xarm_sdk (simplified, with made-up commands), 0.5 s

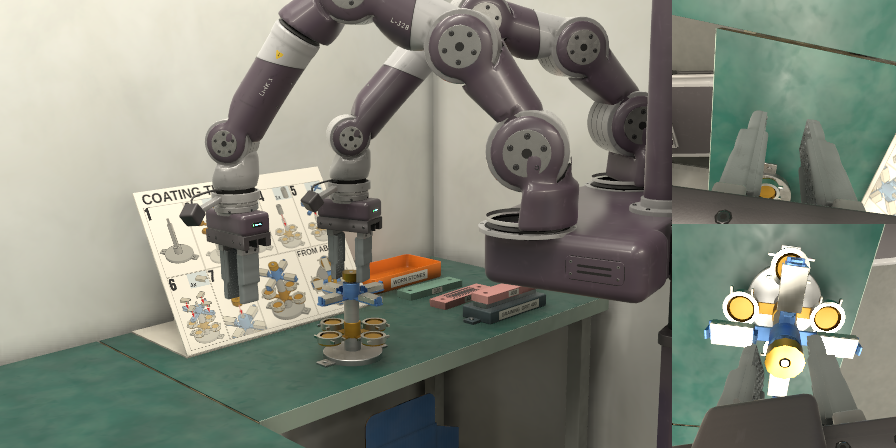R 398 135 144, 1 0 -100, -100 -10 -1, 37. L 440 351 158, -1 0 -100, 98 -20 -1, 28. Base. Camera -443 1281 519, 59 -78 -20, -80 -60 -3
right.set_servo_cartesian([398.2, 134.6, 144.4, -179.6, 0.0, -84.5])
right.set_gripper_position(335)
left.set_servo_cartesian([439.5, 351.3, 157.7, -179.7, 0.3, 78.4])
left.set_gripper_position(254)
base.move(0.0, 0.0, 0.0)

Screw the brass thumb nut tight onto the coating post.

right.set_servo_cartesian([398.1, 134.3, 144.6, -179.8, -0.3, -22.4])
left.set_servo_cartesian([439.5, 351.3, 157.7, -179.7, 0.2, 78.4])
base.move(0.0, -0.1, 0.0)
